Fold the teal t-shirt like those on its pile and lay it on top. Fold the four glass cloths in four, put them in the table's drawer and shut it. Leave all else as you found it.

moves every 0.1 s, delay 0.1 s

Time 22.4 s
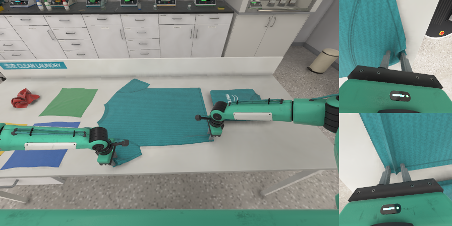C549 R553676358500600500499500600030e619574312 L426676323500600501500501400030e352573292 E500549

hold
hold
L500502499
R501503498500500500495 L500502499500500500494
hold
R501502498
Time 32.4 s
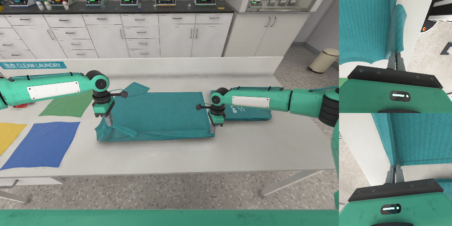C549 R553665358500597476499524597005e616570314 L426637351500597476501476403004e360557303 E500549

R500499502498500500500 L500498512498500500500e511500511
L500499505e507499507
Le504500504
hold
R501499500
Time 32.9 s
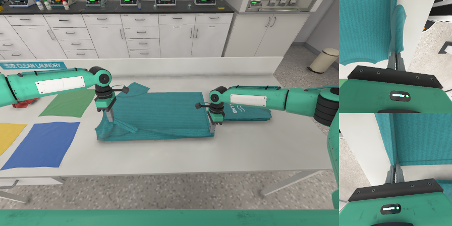C549 R553665360500596473499527596005e614571315 L426637357500596473501473404003e364558307 E500549

hold
hold
R500499499
hold
hold
hold
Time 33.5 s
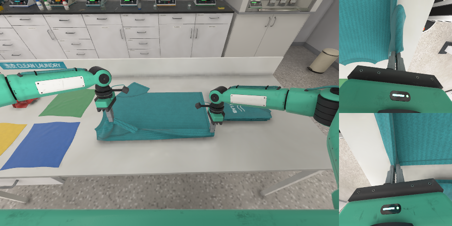C549 R553665360500596473499527596005e614571315 L426637357500596473501473404003e364558307 E500549

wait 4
R500499501498500500500 L500500505499500500500
R500499503497500500500 L500502512497500500500
R500500505497500500500 L500504519496500501500
R501500506496500500500 L500506523496500501500
R501500506496500500500 L500507523496500500500
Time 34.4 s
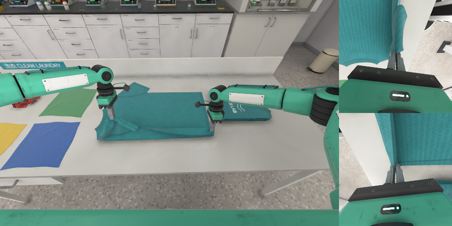C549 R553665362500595469499531595005e612572317 L426638362500595469501469405003e368559311 E500549

R500500505496500500500 L499508522496500500500
R499500504495500499500 L499509521496500500500e527509519
R500500505495501499500 L500510521496500500500e528509517
R500500505496500500500 L500511521496500500500e530511516
R501500504496500500500 L500512520496500501500
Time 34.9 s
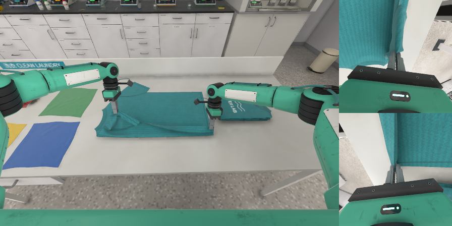C549 R553665365501592461500539592005e606574320 L426643375500592461501461408003e381563319 E500549

R500501503496500500500 L500514518497500501500
R500502503496500500500 L500516518497500500500
R500502504496500500500 L500517518496500500500
R500503504496500500500 L500518517496500501500
R501503503497500500500 L500516514497500501500
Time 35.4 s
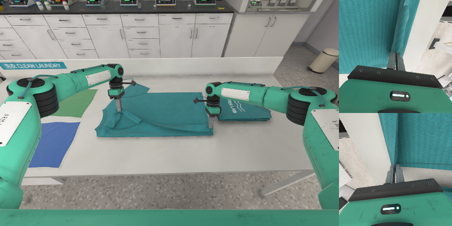C549 R553667367500589454500546589005e600578322 L426651386501589454501454411003e399573327 E500549

R500502501498500500500 L500512510498500501500
R500501501498500500500 L500508504499501500500
hold
R500499499 L500499495500500501500
hold
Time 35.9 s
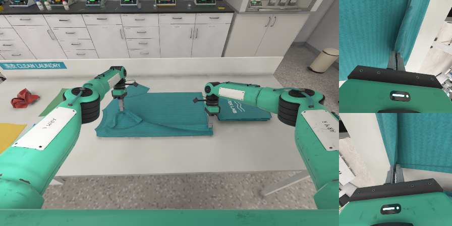C549 R552669369500586449500551586005e595580323 L426659393501586450500450414003e424584330 E500549

hold
hold
hold
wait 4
R500499498 Le495500499
R500499497 L500497493 B502500500
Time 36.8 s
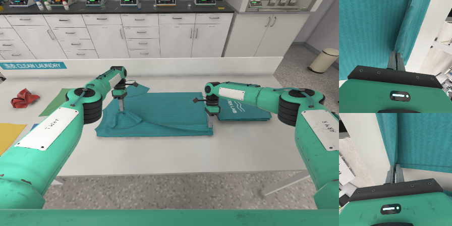C549 R553669369500586450500550586005e596580323 L426659393500586450501450414003e426584330 E500549

R500498496 L499497492 B503500500
R499499496 L499498492 B503500500
R500500495 L500499491 B504500500
R500499493 L500498491 B505500500
R500498493e499498502 L500498491 B506500500
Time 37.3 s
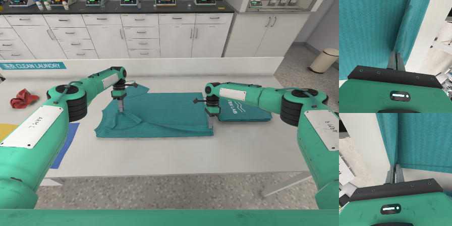C549 R553668368500586450500550586005e597580323 L426658391500586450501450414003e415581330 E500549

R500499492 L500498490 B507500500
R501499492 L500499490 B507500500
R500499491 L501499490 B508500500
R500498490 L500498489 B509500500
R500499489 L500498488e492496499 B510500500
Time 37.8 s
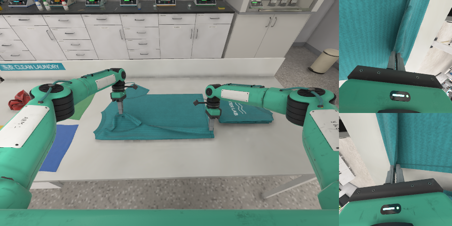C549 R553668363500586450500550586005e600578321 L426658386500587450501450413003e405579328 E500549

R500499489 L500499488 B510500500
R500499488 L500499488 B511500500
R500499487 L500499486 B512500500
R501499486 L500499486 B512501500
R500499486 L500499486 B513501500
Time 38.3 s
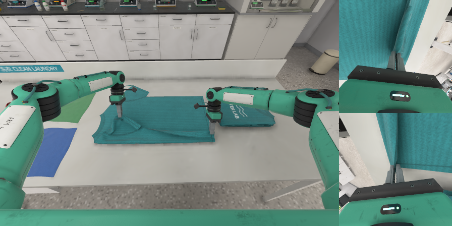C549 R553668357500586450500550586005e605577319 L426658380500587450501450413003e397576325 E500549

R500499486 L500499485 B514500500
R500499485 L500498485 B514500501
R500499485 L501499484 B514500501
R500499484e504498498 L500499484 B515500500
R500499483e505496498 L500499483 B516500500
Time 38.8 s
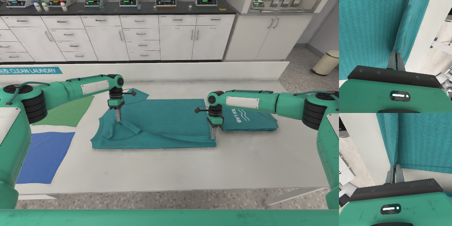C549 R553668349500586450500550586005e610577316 L426658372500587450501450413003e388575321 E500549

R501499484 L500499484e491497495 B516500500
R500499484 L500499483e491496495 B516500500
R500499483 L501498483 B516500500
R500499482 L500499482 B516500500
R501499482 L500498482 B517500500
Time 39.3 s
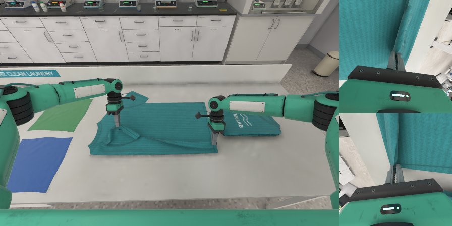C549 R553668341500586450500550586005e614575313 L426658363500587450501450413003e381572318 E500549

R500500482 L500499482 B517501500
R500500482 L500500483 B517501500
R500499482 L500499482 B517500500
R500498482 L500498481 B517500501
R501499483 L501499482e493497495 B517500500
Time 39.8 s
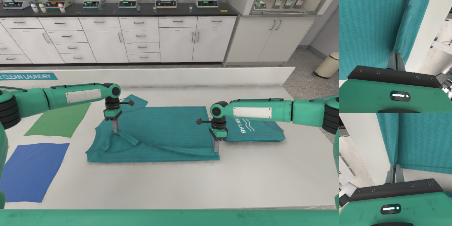C549 R553668331500586450500550586005e619575310 L426658354500587450501450413003e375572313 E500549

R501499482 L500499482 B517500500
R500499482 L500499483 B517500500
R500499483 L500499483 B516500500
R500499483e503498498 L501499483 B516500500
R500499483 L500499483 B516500500
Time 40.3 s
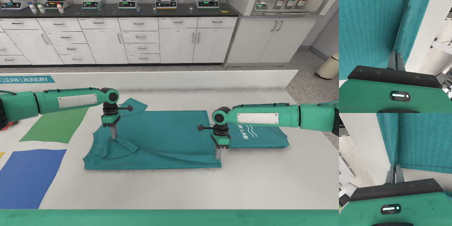C549 R553668322500586449500551586005e623575306 L426658345500586450501450414003e369571309 E500549

R500499484 L500499483 B516500500
R500500484 L500499483 B516500501
R500499484 L500499484e495497496 B515500501
R500499484 L501499485 B514501500
R501499485 L501499485 B514501500
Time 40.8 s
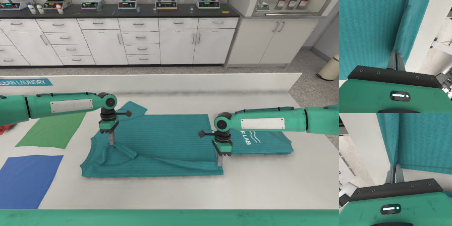C549 R553668313500586449500551586005e626574304 L426658336500586450501450414003e365569306 E500549

R500499486 L500499485 B514500500
R500499486 L500499486 B514500500
R501500487 L500499487 B513500500
R500500487 L500499487 B512500500
R500499487 L500499487 B511500500
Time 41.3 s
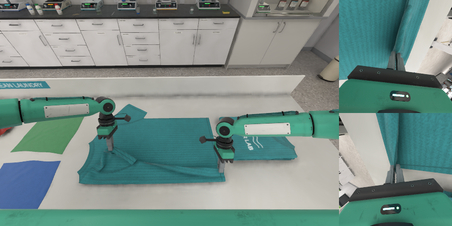C549 R553668306500586449500551586005e629575302 L426658329500586450501450414003e361569303 E500549

R500499488e500498500 L500499488 B511500500
R500499489 L500499489 B510500500
R500499491 L500499491 B509500500
R500500491 L500499491 B509500500
R500500491 L501499490 B508500500
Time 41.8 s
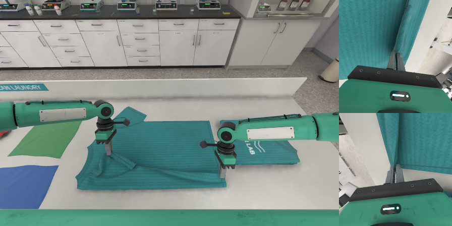C549 R553668301500586449500551586005e630574301 L426658324500586450501450414003e359569301 E500549

R500499492 L501500492 B507500500
R500499492 L500499493 B506500500
R501499493 L500499494 B505500500
R501500495 L500499494 B504500500
R500500496 L500499495 B504500500
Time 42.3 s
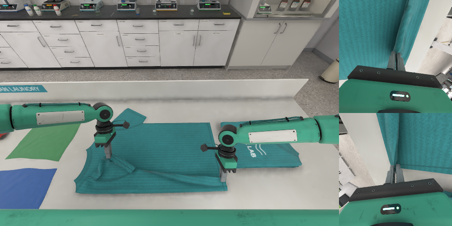C549 R553668297500586449500551586005e631575300 L426658320500586450501450414003e358569299 E500549

R500499496 L500499496 B503500500
R500499497 B502500500
L500499498
hold
hold
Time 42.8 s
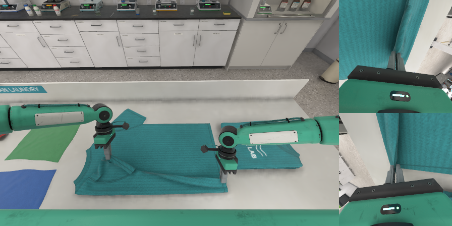C549 R553668296500586449500551586005e632575299 L426658319500586450501450414003e357569299 E500549

hold
hold
R500500500499500500500 L500502503499500500500
R500501501498500500500 L501505506498500500500
R500501503497500500500 L501509509497500500500
R501502503496500500500 L501511512496500500500
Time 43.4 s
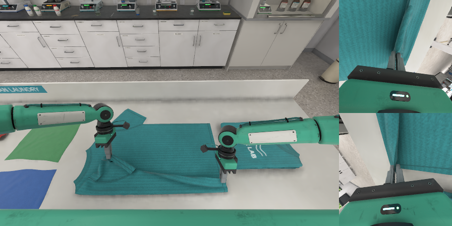C549 R553668296500585448500552585005e631575300 L426659320500586448501448414003e358570300 E500549

R501502502496500500500 L501513511496500500500
R500502502496500500500 L500514509496501500500
R500503502496500500500 L500514508496500500500
R500503501496500500500 L500514506496500500500
R500502500497500500500 L500512504497500500500
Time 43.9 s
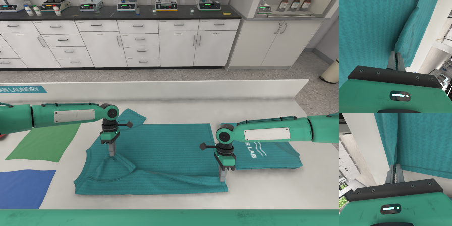C549 R553670298500581441500559581005e629577302 L427667326500581441501441419003e365576306 E500549

R500501500498500500500 L500508502498500500500
R500500500 L500504500
hold
hold
hold
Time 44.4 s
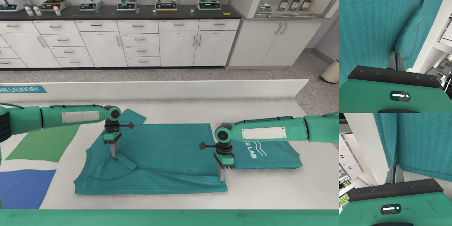C549 R553671299500579438500562579005e628578303 L427671328500579439501439421003e368579307 E500549

E500507
E500526
E500544
E500547
hold
hold
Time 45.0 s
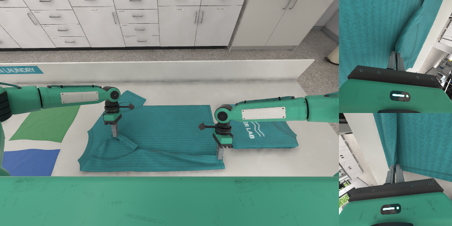C557 R553668301500579439500561579005e628576305 L426668329500579439501439421003e368577309 E500557

hold
hold
hold
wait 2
R500499500500500500508 L500499501500500500510
R500499502500499500521 L500498503500500499522
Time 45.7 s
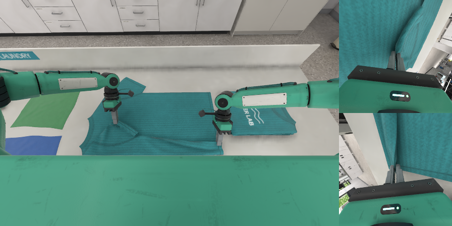C561 R553667302500579439500561579007e627575306 L426668330500579439501439421007e367576310 E500560

R500499503 L500498503
R500499502 L500499502
L500499501
hold
hold
hold
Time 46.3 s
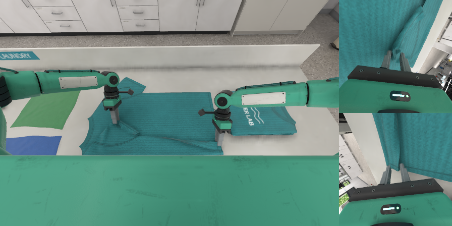C561 R553667303501579439499562579026e627575306 L426667332501579438500438421025e368576310 E500560

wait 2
R500500504504500500497 L500500504504500500500e502496503
R500501510508501500496 L500501510508500501497
R500501515510501500500 L500501515510500501500
R500501518511500500500 L500501518511500500500
R499500519511500500500 L500500520511500500500
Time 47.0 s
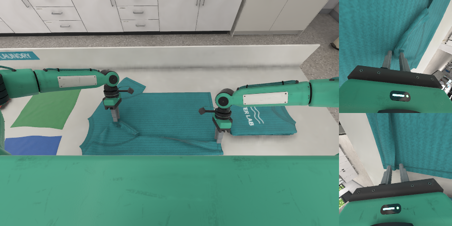C561 R553668307500584446500554584022e628573306 L426668336500584446501446416022e368574310 E500560

R499500520509500500500e499494503 L499499520509500500500
R500499519508500500500e498493504 L500498518508500500500
R500498518508500500500 L500498517508500500500
R500496516507500500500 L500496515507500500500
R500494516506500500504 L500494514506500500503
